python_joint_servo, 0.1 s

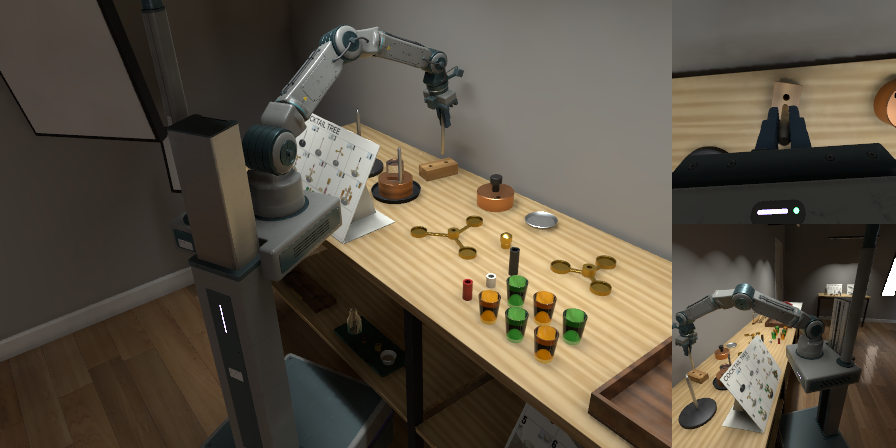R joints -1 58 -29 62 28 52 -4, 754 -176 184, 22 -10 -97, -41 -91 0, 11. Torso joints 613. Base. Camera -997 -923 923, 71 50 -50, 53 -84 -8
arm.servo_j([-0.010, 1.019, -0.509, 1.082, 0.492, 0.906, -0.064])
arm.gripper.move(0.011)
torso.move(0.613)
base.move(0.000, 0.000, 0.000)

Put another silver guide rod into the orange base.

arm.servo_j([-0.052, 0.918, -0.492, 1.258, 0.481, 0.831, -0.133])
arm.gripper.move(0.001)
